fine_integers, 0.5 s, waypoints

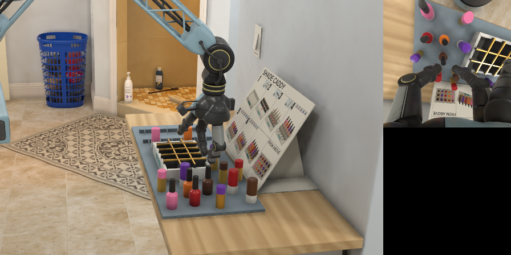R 680 -302 133, 0 8 -100, -6 100 8, 23, tips 0 -24 175, 30 124 157, 0 22 178, -30 125 157. Camera 105 -1649 738, 34 88 -34, 94 -35 4
67960,-30172,13255,975,-31359,-1199,2270,0,-2419,17533,3035,12439,15724,0,2181,17795,-3034,12476,15672

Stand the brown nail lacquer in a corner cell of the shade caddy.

67934,-30813,12655,980,-31380,-1124,2255,0,-2434,17528,3034,12356,15736,0,2133,17791,-3034,12380,15741
